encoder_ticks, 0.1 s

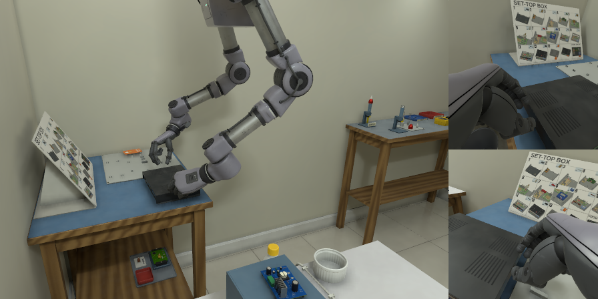R joints -25 7 91 69 -42 -55, 254 -155 61, 0 47 -88, 92 35 18, 23, tips 15 27 124, 22 66 125, 5 65 125, -11 40 66, -27 38 60. L joints -38 -1 91 92 -23 -59, 184 97 59, 20 -63 -75, -98 -18 -11, 23, tips 15 -26 124, 22 -63 126, 5 -65 125, -11 -40 66, -27 -38 59. Torso joints 719. Base. Camera 189 1105 566, -14 -93 -34, -99 15 1
1758,2124,3081,2830,1576,1428,23,15,27,124,22,66,125,5,65,125,-11,40,66,-27,38,60,1615,2034,3081,3100,1786,1372,23,15,-26,124,22,-63,126,5,-65,125,-11,-40,66,-27,-38,59,719,0,0,2048

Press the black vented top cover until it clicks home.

1761,2089,3100,2743,1516,1398,16,15,31,124,22,62,125,5,60,125,-11,40,66,-27,38,60,1621,2020,3096,3012,1741,1359,15,15,-30,124,21,-57,126,5,-60,125,-11,-40,66,-27,-38,60,719,0,0,2048
